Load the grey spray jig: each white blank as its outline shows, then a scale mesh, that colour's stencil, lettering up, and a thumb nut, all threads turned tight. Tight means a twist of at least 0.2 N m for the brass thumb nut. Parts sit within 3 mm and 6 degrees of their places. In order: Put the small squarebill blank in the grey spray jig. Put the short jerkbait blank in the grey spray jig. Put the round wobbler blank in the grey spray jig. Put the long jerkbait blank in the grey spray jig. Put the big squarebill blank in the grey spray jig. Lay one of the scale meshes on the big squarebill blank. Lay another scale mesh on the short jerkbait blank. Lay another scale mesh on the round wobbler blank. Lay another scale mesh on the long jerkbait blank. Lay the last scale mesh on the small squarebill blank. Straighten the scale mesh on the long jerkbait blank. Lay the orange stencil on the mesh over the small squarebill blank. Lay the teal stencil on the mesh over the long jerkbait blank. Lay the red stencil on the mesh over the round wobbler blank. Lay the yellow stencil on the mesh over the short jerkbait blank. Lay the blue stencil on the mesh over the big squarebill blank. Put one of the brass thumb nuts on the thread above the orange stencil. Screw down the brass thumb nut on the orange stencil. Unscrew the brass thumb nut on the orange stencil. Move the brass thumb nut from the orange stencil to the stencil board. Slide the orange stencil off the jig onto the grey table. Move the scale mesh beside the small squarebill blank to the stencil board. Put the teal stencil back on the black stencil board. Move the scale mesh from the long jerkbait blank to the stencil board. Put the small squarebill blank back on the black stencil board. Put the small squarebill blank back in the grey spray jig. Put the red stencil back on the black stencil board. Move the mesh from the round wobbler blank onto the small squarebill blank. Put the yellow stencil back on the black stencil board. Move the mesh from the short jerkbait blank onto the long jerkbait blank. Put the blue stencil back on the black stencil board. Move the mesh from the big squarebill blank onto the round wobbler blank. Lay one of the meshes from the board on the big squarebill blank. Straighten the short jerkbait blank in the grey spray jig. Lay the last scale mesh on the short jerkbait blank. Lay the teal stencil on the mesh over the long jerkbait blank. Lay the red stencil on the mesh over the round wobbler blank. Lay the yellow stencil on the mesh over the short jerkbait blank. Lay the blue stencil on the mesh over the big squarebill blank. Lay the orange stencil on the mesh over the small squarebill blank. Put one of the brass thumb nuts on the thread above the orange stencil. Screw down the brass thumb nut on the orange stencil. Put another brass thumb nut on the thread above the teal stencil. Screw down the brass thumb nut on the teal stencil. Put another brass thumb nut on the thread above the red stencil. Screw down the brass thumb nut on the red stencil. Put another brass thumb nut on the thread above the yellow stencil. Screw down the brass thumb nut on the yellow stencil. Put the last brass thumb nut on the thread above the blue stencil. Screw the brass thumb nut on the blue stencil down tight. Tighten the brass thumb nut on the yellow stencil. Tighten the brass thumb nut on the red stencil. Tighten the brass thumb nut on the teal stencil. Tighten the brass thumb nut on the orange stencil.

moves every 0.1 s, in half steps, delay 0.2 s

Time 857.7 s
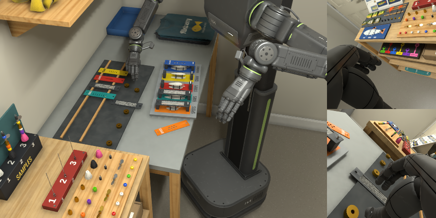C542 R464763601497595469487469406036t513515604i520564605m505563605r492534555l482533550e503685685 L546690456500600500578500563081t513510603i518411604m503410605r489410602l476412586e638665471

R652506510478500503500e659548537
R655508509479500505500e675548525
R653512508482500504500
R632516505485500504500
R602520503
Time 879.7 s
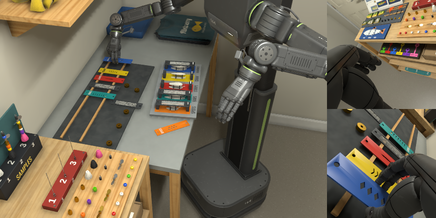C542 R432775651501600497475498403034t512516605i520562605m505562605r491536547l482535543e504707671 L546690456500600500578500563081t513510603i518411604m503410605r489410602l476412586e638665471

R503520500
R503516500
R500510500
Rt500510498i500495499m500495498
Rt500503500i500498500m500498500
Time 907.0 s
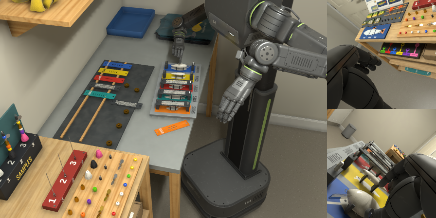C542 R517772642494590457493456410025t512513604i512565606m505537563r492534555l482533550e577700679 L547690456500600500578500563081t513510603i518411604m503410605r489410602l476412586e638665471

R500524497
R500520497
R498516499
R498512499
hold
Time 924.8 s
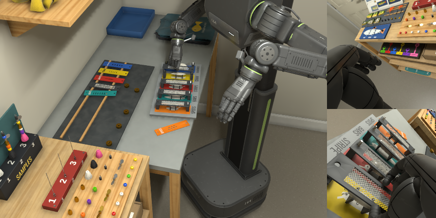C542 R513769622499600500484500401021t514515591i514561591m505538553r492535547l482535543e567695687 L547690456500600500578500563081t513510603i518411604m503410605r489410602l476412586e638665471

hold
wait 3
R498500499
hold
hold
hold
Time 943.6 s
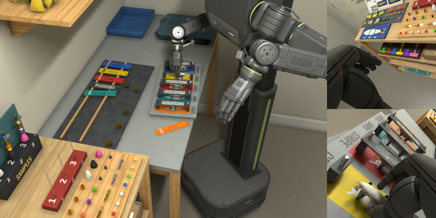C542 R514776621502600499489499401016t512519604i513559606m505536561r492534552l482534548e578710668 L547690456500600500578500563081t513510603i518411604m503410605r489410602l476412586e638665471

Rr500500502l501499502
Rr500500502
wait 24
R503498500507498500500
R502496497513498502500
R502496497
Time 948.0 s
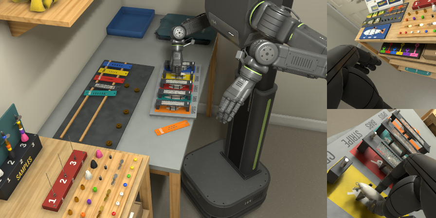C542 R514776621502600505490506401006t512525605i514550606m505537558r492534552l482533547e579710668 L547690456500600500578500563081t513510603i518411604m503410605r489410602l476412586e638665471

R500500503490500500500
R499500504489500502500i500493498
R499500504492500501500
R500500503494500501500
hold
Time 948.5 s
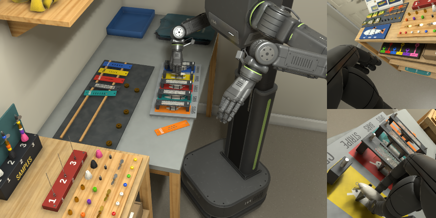C542 R514776621501600499490500401006t513525605i513550606m505537557r491535551l482534546e579709669 L547690456500600500578500563081t513510603i518411604m503410605r489410602l476412586e638665471

hold
hold
Rt501503500i501496499
R499500502500500497500t500501500i500499500
Rt500499500i500501500
Rt500499500i500502500
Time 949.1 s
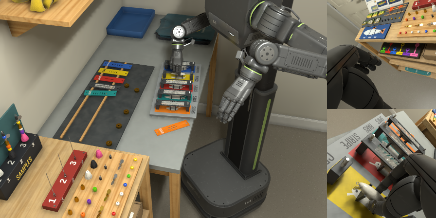C542 R514776621501600498490498401006t513525605i513550606m505537557r491535551l482534546e579709669 L547690456500600500578500563081t513510603i518411604m503410605r489410602l476412586e638665471

Rt500498500i500502500
Rt500497500i499503500
Rt500493500i499509499m500500502r500500502l500500501
Rt500495500i499507499
Rt500498499i500505499m500501503r500500503l500500501
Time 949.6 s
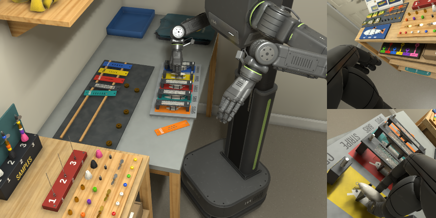C542 R514776621502600498490498401011t512522605i513553606m505537557r491535551l482534546e578709669 L547690456500600500578500563081t513510603i518411604m503410605r489410602l476412586e638665471

Rt500501500m500500502l500500501
R500492500t500498500i500503500m500500502l500500501
R500478500t500492500i500508500r500500502l500500501
R490460500t500490500i500510500m500500502l500500501
R471446499
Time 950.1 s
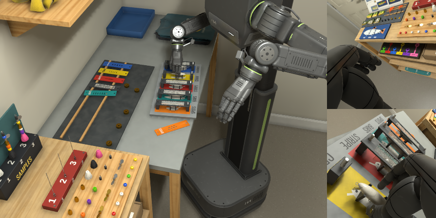C542 R514775621502600498490498401019t512518605i512561605m505537561r491534554l481534547e578709669 L547690456500600500578500563081t513510603i518411604m503410605r489410602l476412586e638665471

R436442493500502500500r500499501l501500501e441512529
R397452484500504500500e391520547
R364468479499506502500e355526545
R346482476499508502500l500499501e336526534
R339490476499508502500e334520517
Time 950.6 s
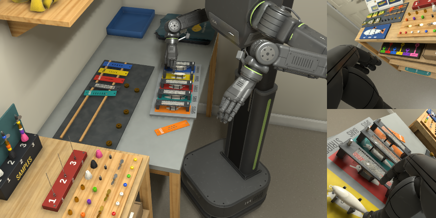C542 R503765619502600498488499401032t512509605i513570605m505537562r491534556l482534549e563711676 L547690456500600500578500563081t513510603i518411604m503410605r489410602l476412586e638665471

R339494476500510503500
R339496476500510503500
R339498476500510503500
R340498474500508503500
R340498474499508504500e364496445
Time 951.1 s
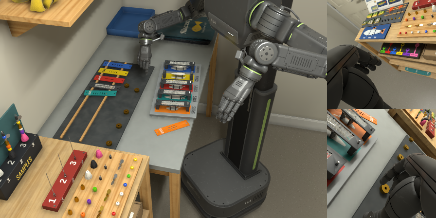C542 R468763613502600498482499402033t512508605i513570605m505537562r491533556l482533550e529716674 L546690456500600500578500563081t513510603i518411604m503410605r489410602l476412586e638665471

R340502474499508504500e369490436
R341508477499508504500e374488418
R355520478500508503500
R383536481
R422546485
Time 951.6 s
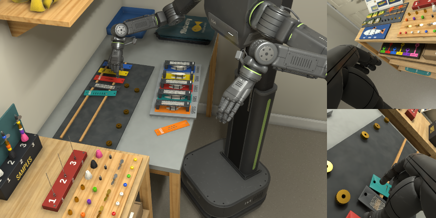C542 R434764608501600498477498403033t512508605i513570605m505537562r491533556l482533550e502715658 L546690456500600500578500563081t513510603i518411604m503410605r489410602l476412586e638665471

R460548490
R486540495500500503500
hold
hold
hold
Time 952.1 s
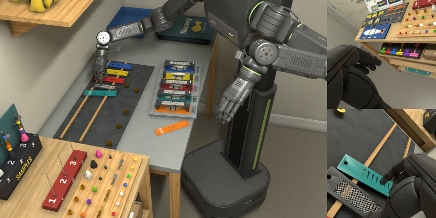C542 R420773605500600498475498403033t512508605i513570605m505537562r491533556l482533550e493714647 L546690456500600500578500563081t513510603i518411604m503410605r489410602l476412586e638665471

hold
hold
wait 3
R504498501
hold
hold
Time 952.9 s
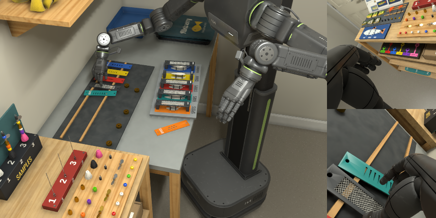C542 R420774605500600498475498403033t512508605i513570605m505537562r491533556l482533550e493714647 L546690456500600500578500563081t513510603i518411604m503410605r489410602l476412586e638665471

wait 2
Rt500498500i501503500m500500503
Rt500492501i503509501m499504519
Rt500486500i505514501m499519536
Rt500484498i505513499m499546537
Ri505510498m500545524
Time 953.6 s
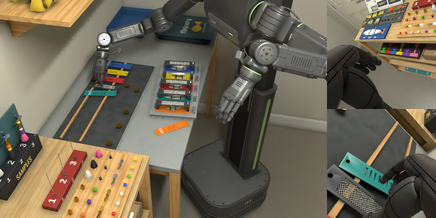C542 R421774605500600498475498403041t512504605i514576606m505537574r491533556l482533550e494714647 L546690456500600500578500563081t513510603i518411604m503410605r489410602l476412586e638665471

Rm502535507
hold
hold
Rm500502500
hold
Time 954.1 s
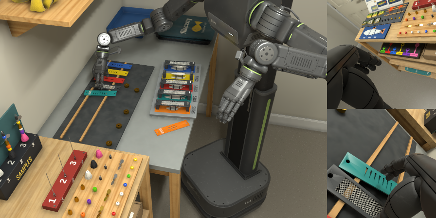C542 R421774605500600498475498403081t512490603i520589604m505588605r491533556l482533550e494714647 L546690456500600500578500563081t513510603i518411604m503410605r489410602l476412586e638665471

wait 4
Rt500509501i500492501m500496500
R502498501498500499500t500515501i500487501m500490500
Rt500516501i500486501m500488500
Rt500513500i500488500m500488500
Rt500507500i500496500m500488500
Rt500504500i500496500m500495500
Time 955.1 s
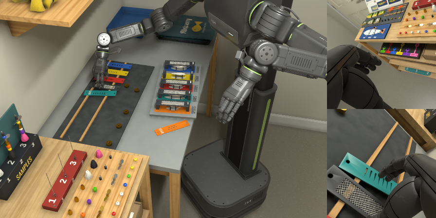C542 R421773605500600498475498403060t512505604i520575606m505579605r491533556l482533550e493714647 L546690456500600500578500563081t513510603i518411604m503410605r489410602l476412586e638665471

Ri500497500m500495500
Rt501504500i500499500m500499500
Rt501509500i500497500m500497500r500501498l501500499
Rt500501500i500499500m500499500r500501500l501500500
Rt500498500m500498500
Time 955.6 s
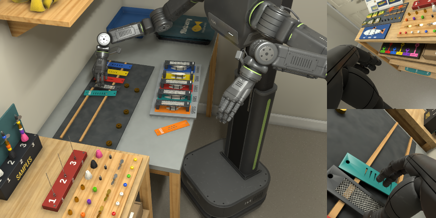C542 R421773605500600498475498403046t513512604i520569606m505570605r491533556l482533550e493714647 L546690456500600500578500563081t513510603i518411604m503410605r489410602l476412586e638665471

R500500503r500500501l500500501
R499508504t500497500
R500518507500502503500
R501526506
R502528504
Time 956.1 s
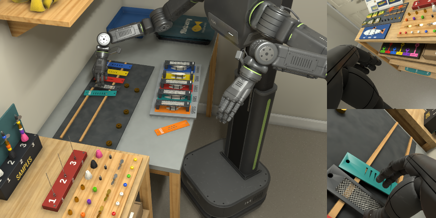C542 R420774605500600498475498403044t513511604i520568606m505568605r492534556l482533550e493714646 L546690456500600500578500563081t513510603i518411604m503410605r489410602l476412586e638665471

R502526501
R502522501
R502516501
R502510501t500503500i500497500m500497500
R501504498t500505500i500495500m500495500
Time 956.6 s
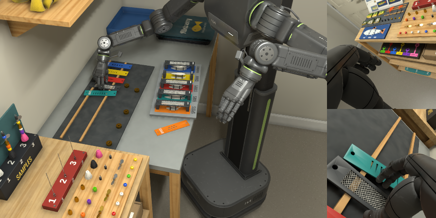C542 R420780606499600498474498403045t513511604i520568606m505568605r492534556l482533550e493715644 L546690456500600500578500563081t513510603i518411604m503410605r489410602l476412586e638665471

R500502497500500497500i500495500m500495500
Rt500504500i500494500m500495500
Rt500499500i500494500m500495500
Rt500501500i500499500m500499500
Rt500507499i500498499m500498499r500500499l500500499
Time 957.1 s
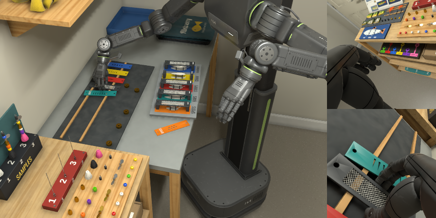C542 R420781605501600498474498403036t513514604i520562606m505563606r492534556l482533550e492714643 L546690456500600500578500563081t513510603i518411604m503410605r489410602l476412586e638665471

Rt501513498i499497499m500497498r500500497l500500498
R502498501t501514498i499495499m500496498l501500498
Rt501513498i499493499m500494499l501500498
Rr500500498l501501498
R502490501m500493499r500500498
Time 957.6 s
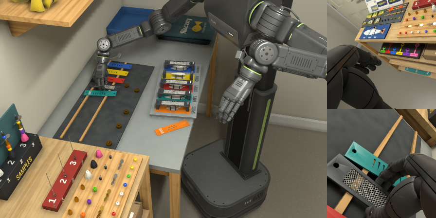C542 R420781605501600498474498403034t513516604i520562605m505562605r492534553l482533548e492714643 L546690456500600500578500563081t513510603i518411604m503410605r489410602l476412586e638665471

R502476501r500500498l500500498
R512456504
R528432506500498500500r500500498l500500498
R561422512
R600428519498496499500
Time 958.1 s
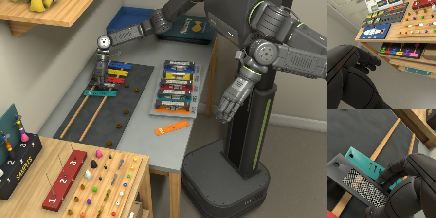C542 R421775606500600498474498403034t513516604i520562605m506562606r492534551l482534545e494715648 L546690456500600500578500563081t513510603i518411604m503410605r489410602l476412586e638665471

R634444524498496499500r500501498l500501498
R654462526498494499500
R661478527498494499500
R666490528498492499500
R666496528500492497500r500501499
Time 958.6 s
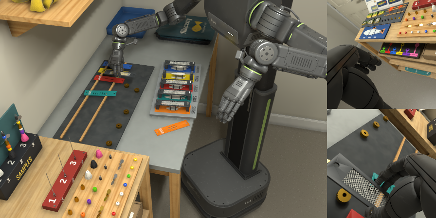C542 R448763611500600498477498403034t513516604i520562605m506562606r492535548l482535543e515715670 L546690456500600500578500563081t513510603i518411604m503410605r489410602l476412586e638665471

R666498528500492497500e631472559
R666498528500492497500e636468548
R665498529
R663500528500494497500
R660500528
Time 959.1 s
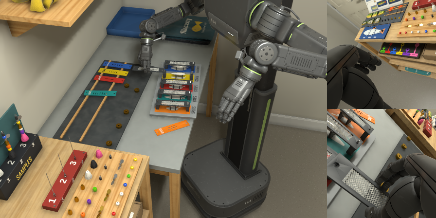C542 R483763616500600498482498402034t513516604i520562605m506562606r492536547l482535543e544709683 L546690456500600500578500563081t513510603i518411604m503410605r489410602l476412586e638665471

R643504525500496500500
R616510521500496500500
R578518515e568466495
R543528509
R516526505
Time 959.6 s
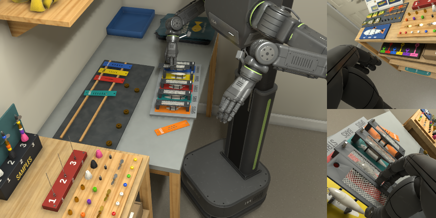C542 R511764621500600497485498401034t513516604i520562605m506562606r492536547l482535543e568697686 L547690456500600500578500563081t513510603i518411604m503410605r489410602l476412586e638665471

R503518502
hold
hold
hold
hold
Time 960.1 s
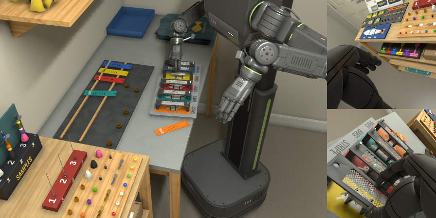C542 R513768622501600498485498401034t513516604i520562605m506562606r492536547l482535543e570697685 L547690456500600500578500563081t513510603i518411604m503410605r489410602l476412586e638665471

hold
R499500502
R497500500
hold
R499500502
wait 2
R499504502
R500506500
R500510500500498500500
R500510500
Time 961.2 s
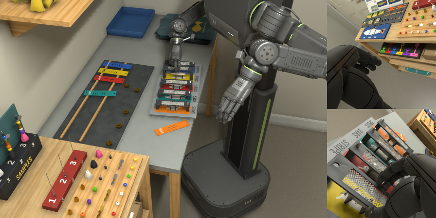C542 R513768622501600498485498401034t513516604i520562605m506562606r492536547l482535543e570698685 L547690456500600500578500563081t513510603i518411604m503410605r489410602l476412586e638665471

R500512500
R500514500
R500516500
R499516502
R499516502
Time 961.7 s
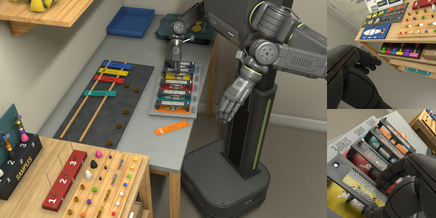C542 R513771622501600498486498401034t513516604i520562605m506562606r492536547l482535543e569699684 L547690456500600500578500563081t513510603i518411604m503410605r489410602l476412586e638665471

R499514502t501509498i500496499m499495498
Rt500503500i500498500m500498500
R500506500500500497500t500499500i500501500m500501500
Rt500499500i500501500m500502500
Rt500499500i500502500m500502500
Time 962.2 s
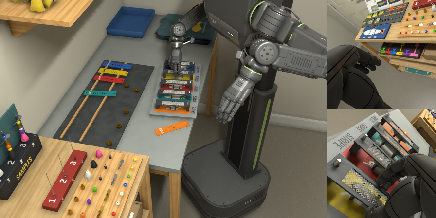C542 R513773622501600498486498401035t513515604i520562606m505562606r492536547l482535543e568700684 L547690456500600500578500563081t513510603i518411604m503410605r489410602l476412586e638665471

Rt500498500i500503500m500503500
Rt500495500i500506500m500506500r500500501l500500501
Ri500506500m500506500r500499504l501498502
Rr500499503l500499504
Rr500499505l500499503
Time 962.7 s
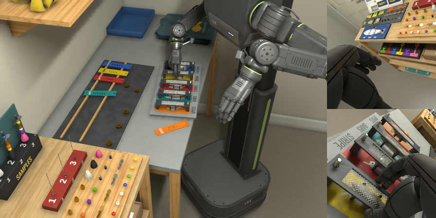C542 R513774622502600498486498401044t513511604i520567606m505567606r492535548l482535543e568700684 L547690456500600500578500563081t513510603i518411604m503410605r489410602l476412586e638665471

R500490503
R500476503r500499504l500500503
R488460499r500500502
R467450491r500500502
R430450481l501500502
